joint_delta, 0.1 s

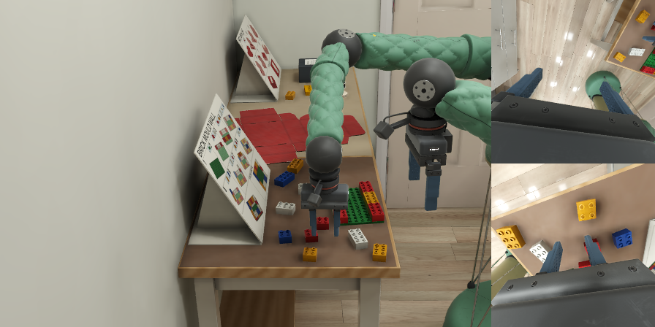R joints 102 -6 -105 79 -75 77 1, 711 329 53, -1 -1 -100, 99 -16 -1, 43. L joints 119 86 -91 111 -78 115 -153, 561 613 312, 0 0 -100, 0 -100 0, 110. Torso joints 487. Camera 870 1673 894, 2 -90 -43, -100 1 -6

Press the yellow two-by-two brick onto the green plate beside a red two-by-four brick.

R486461501412500507481500 L500500500501500500501500
